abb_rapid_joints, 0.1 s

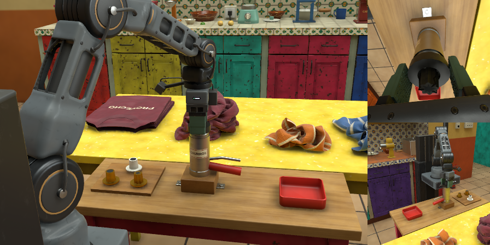R joints 26 23 96 0 61 -122, 481 -205 179, 0 0 -100, 100 9 0, 58. Torso joints 460. Base. Camera -501 -379 564, 91 20 -35, 20 -98 -3
MoveAbsJ [26.0,23.2,95.6,0.3,61.3,-121.6], vmax, fine, tool0;
g_MoveTo 58.0;
Set_torso [460.0];
Set_base [0.0,0.0,0.0];

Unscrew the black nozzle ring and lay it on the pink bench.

MoveAbsJ [26.1,23.1,95.8,0.1,60.9,-137.1], vmax, fine, tool0;
g_MoveTo 46.0;
